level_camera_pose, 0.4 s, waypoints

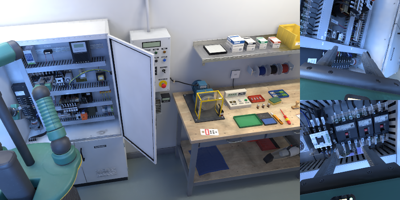R -831 951 1564, -15 0 99, -99 1 -15, 74. L -965 1128 1378, 16 62 77, 9 77 -63, 69. Base. Camera 2259, -2 60 80, 100 3 0
R292738641485500599401501485074 L259782594516562577509577437069 B500500500

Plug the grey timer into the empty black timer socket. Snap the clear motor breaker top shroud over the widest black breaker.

R290738653485500599401500485069 L259782595516562577509577437069
